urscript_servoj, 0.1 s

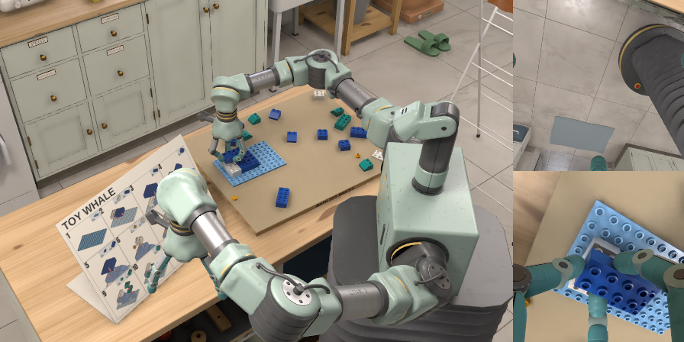R joints 95 59 -101 85 -118 101 -43, 521 -419 955, 0 0 -100, -79 -62 0, 30, tips 0 -21 145, 21 11 146, -21 12 146. L joints 123 36 -102 86 -107 124 -84, 508 219 1199, 0 0 -100, 0 -100 0, 142, tips 0 82 147, 71 -41 147, -71 -41 147. Torso joints 388. Base. Camera 300 1015 2253, 7 -73 -68, -99 -10 1
servoj([1.6534, 1.0220, -1.7587, 1.4853, -2.0605, 1.7544, -0.7485]) # right
rq_move(200) # right
set_thumb([0.000, -0.021, 0.145]) # right
set_index([0.021, 0.011, 0.146]) # right
set_middle([-0.021, 0.012, 0.146]) # right
servoj([2.1499, 0.6341, -1.7810, 1.5081, -1.8738, 2.1622, -1.4611]) # left
rq_move(0) # left
set_thumb([0.000, 0.082, 0.147]) # left
set_index([0.071, -0.041, 0.147]) # left
set_middle([-0.071, -0.041, 0.147]) # left
set_torso([0.388])
set_base([0.000, 0.000, 0.0000])

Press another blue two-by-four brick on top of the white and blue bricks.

servoj([1.6540, 1.0237, -1.7589, 1.4864, -2.0613, 1.7538, -0.7493]) # right
rq_move(227) # right
set_thumb([0.000, -0.013, 0.142]) # right
set_index([0.008, 0.005, 0.140]) # right
set_middle([-0.008, 0.005, 0.140]) # right
servoj([2.1495, 0.6338, -1.7814, 1.5068, -1.8738, 2.1621, -1.4620]) # left
set_base([0.000, 0.000, -0.0002])
